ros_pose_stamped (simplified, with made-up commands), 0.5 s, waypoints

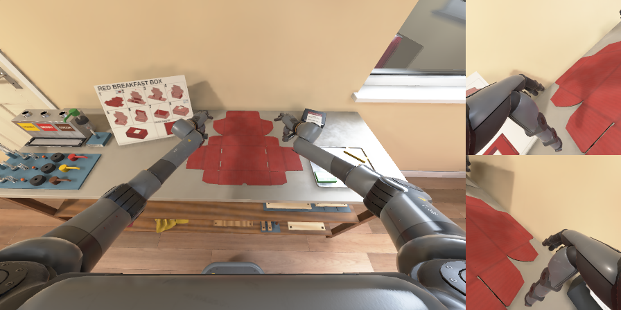R 767 -256 71, 39 9 -92, 89 22 40, 96, tips 17 -13 122, 29 106 123, 6 107 125, -18 107 121. L 778 140 75, 39 -11 -91, -88 24 -40, 96, tips 17 13 122, 29 -106 123, 6 -107 125, -18 -107 121. Base. Head 0 52. Camera 126 0 669, 62 0 -79, 0 -100 0
right_pose: {position: {x: 0.7671, y: -0.2558, z: 0.0706}, orientation: {x: 0.605, y: 0.769, z: 0.161, w: 0.127}}
right_gripper: {position: 0.0960}
right_thumb: {thumb_x: 0.0169, thumb_y: -0.0127, thumb_z: 0.1219}
right_index: {index_x: 0.0291, index_y: 0.1060, index_z: 0.1235}
right_middle: {middle_x: 0.0056, middle_y: 0.1070, middle_z: 0.1246}
right_ring: {ring_x: -0.0180, ring_y: 0.1068, ring_z: 0.1211}
left_pose: {position: {x: 0.7784, y: 0.1400, z: 0.0752}, orientation: {x: -0.592, y: 0.779, z: -0.165, w: 0.125}}
left_gripper: {position: 0.0960}
left_thumb: {thumb_x: 0.0169, thumb_y: 0.0127, thumb_z: 0.1219}
left_index: {index_x: 0.0291, index_y: -0.1060, index_z: 0.1235}
left_middle: {middle_x: 0.0056, middle_y: -0.1069, middle_z: 0.1246}
left_ring: {ring_x: -0.0180, ring_y: -0.1070, ring_z: 0.1210}
base: {forward: 0.0000, left: 0.0000, turn_left: 0.000}
head: {pan: -0.002, tilt: 0.907}

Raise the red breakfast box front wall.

right_pose: {position: {x: 0.7683, y: -0.2554, z: 0.0453}, orientation: {x: 0.603, y: 0.771, z: 0.160, w: 0.126}}
right_thumb: {thumb_x: 0.0168, thumb_y: -0.0127, thumb_z: 0.1219}
left_pose: {position: {x: 0.7770, y: 0.1367, z: 0.0483}, orientation: {x: -0.592, y: 0.779, z: -0.165, w: 0.125}}
